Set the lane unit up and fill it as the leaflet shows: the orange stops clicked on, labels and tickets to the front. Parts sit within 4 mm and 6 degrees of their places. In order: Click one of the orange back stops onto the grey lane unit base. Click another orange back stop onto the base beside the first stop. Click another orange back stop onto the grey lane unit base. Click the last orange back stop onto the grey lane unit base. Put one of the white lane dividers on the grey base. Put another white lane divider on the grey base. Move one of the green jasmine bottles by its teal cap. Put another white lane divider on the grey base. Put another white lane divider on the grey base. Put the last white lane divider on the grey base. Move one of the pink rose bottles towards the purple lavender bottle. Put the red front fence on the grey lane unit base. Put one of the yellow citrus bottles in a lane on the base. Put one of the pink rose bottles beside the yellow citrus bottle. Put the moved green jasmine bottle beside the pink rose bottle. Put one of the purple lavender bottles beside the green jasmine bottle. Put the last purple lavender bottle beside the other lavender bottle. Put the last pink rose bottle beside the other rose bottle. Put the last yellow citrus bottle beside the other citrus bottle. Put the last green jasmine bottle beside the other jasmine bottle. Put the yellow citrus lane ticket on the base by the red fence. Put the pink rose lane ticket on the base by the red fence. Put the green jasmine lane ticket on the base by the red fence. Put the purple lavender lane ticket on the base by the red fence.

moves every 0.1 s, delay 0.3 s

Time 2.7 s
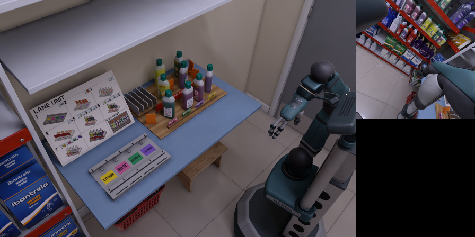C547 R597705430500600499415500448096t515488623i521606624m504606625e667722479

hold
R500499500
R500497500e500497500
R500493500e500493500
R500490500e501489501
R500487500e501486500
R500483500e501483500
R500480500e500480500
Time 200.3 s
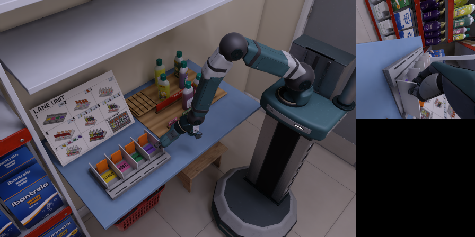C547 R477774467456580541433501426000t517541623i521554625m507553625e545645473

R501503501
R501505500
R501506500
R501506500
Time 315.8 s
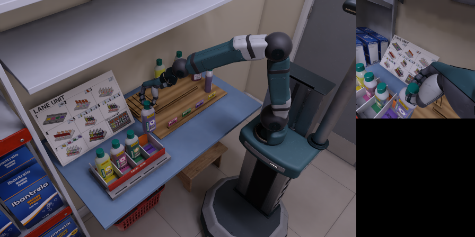C547 R463722479477592469420500560025t516525625i521565625m504564625e581641467

R498504495500499500500
hold
R500499499
hold
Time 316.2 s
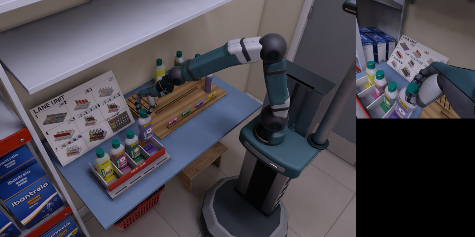C547 R461727472479593468417500556025t516525625i521565625m504564625e577642466

hold
hold
hold
R501508500
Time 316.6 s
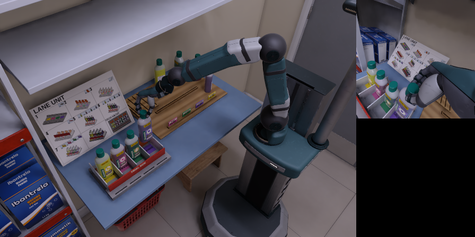C547 R460727472479593468417500555025t516525625i521565625m504564625e576642466

R501517499500499501500
R501525499
R500528500
R499529502500500500500
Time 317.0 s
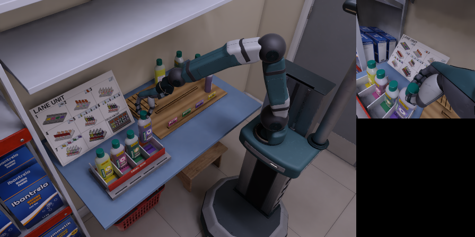C547 R461729472479593468417500555025t516525625i521565625m504564625e576642466

R498528503
R498522502
R500517501
R500508501
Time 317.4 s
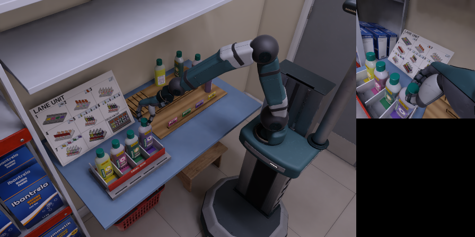C547 R460741472479593469416499555025t516525625i521565625m504564625e571644467

hold
R501500500500500500500
R501500500
hold
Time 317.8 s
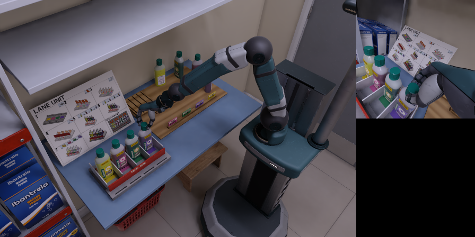C547 R460747472479593469416499555025t516525625i521565625m504564625e566645467

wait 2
R500498500
R500497500
hold
R500496500
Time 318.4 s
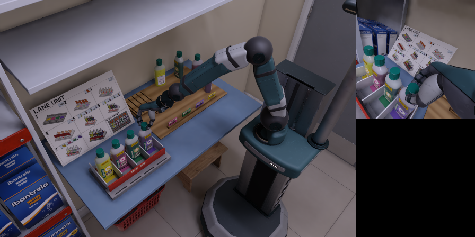C547 R460747472479593469416499555025t516525625i521565625m504564625e566645467

hold
hold
hold
hold
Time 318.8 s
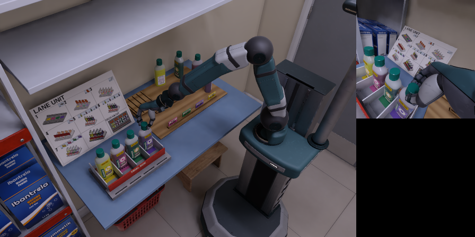C547 R460746472479593469416499555025t516525625i521565625m504564625e566645467

hold
R500500500
hold
R500501501
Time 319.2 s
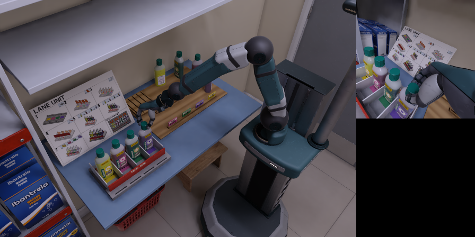C547 R460746472479593469416499555025t516525625i521565625m504564625e567645467

hold
R500501500
hold
R500501500
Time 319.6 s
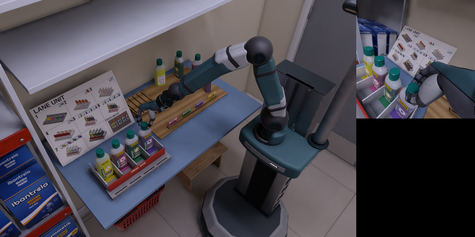C547 R460746472479593469417499555025t516525625i521565625m504564625e566645467

hold
hold
hold
hold
hold
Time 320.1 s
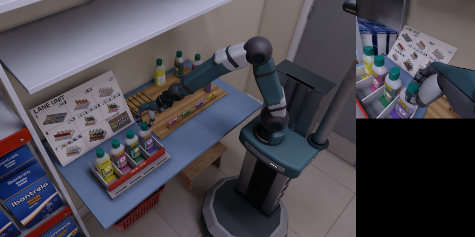C547 R460747472479593469417499555025t516525625i521565625m504564625e566645467

hold
R500501500t501509498i499495499m500497499
Rt499500500i500499500m500499500
Rt500498500i500502500m500502500
Rt500496500i500504500m500504500
Rt500491500i500511500m500513500
R500501500t500491500i500512500m500514500
Rt499495500i500508500m500510500
Rm500503500
Rm500499500
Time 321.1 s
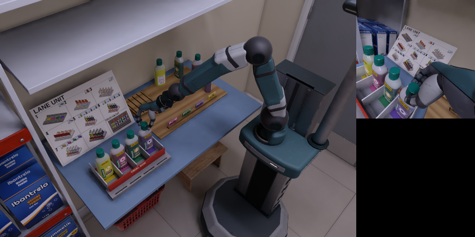C547 R460747472479593469417499555034t516520625i521570625m504570625e566645467

hold
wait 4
R500492500
R501479501
R509474513495508498500
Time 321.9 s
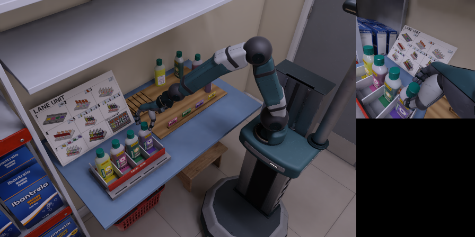C547 R460747472479593469417499555048t515515625i521578625m504578625e566645467

R524481535487522496500
R535489551481534494500
R540494558478539494500
R542497558478542494500
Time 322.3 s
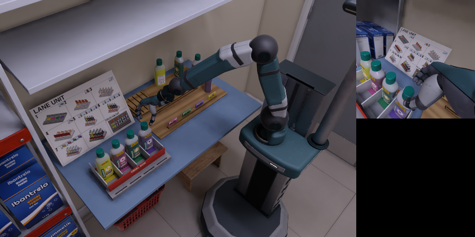C547 R462740476477591466421503561048t515515625i521578625m504578625e570644467

R542499559479544495500
R543500557480544497500
R542502555481545498500
R542505552481546498500
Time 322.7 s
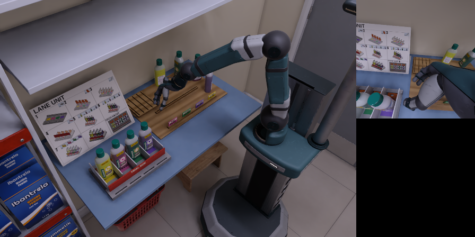C547 R478737497461581456466532589048t515515625i521578625m504578625e581641469

R542506551482546498500
R543506551483546498500
R544506551483546497500
R542505549485543497500
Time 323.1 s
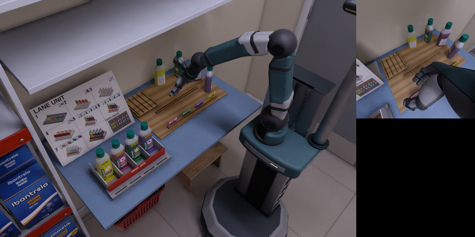C547 R493737518438571468524556579048t515515625i521578625m504578625e586640470

R538504544488538497500
R528503533492527498500
R515502517
hold
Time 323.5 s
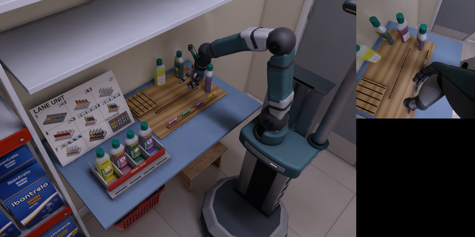C547 R509739538428569495563568537048t515515625i521578625m504578625e586640474

hold
R501500501500501500500
hold
R500500501500500500500
